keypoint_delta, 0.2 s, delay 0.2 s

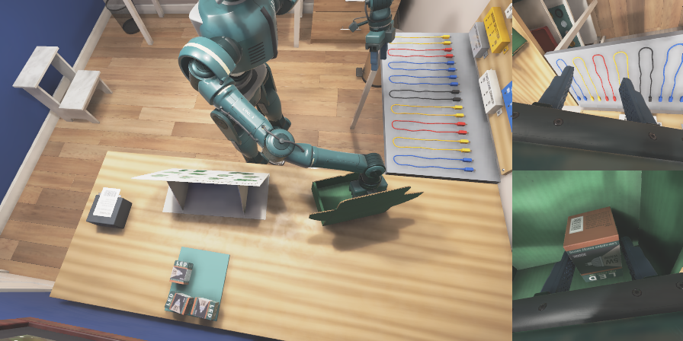R 286 997 294, 6 95 -29, 98 0 19, 60. L 356 781 753, 19 93 -30, 60 13 79, 62. Base. Camera 1035, -10 91 40, 99 11 0

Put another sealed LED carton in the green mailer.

R500468505 B500500500
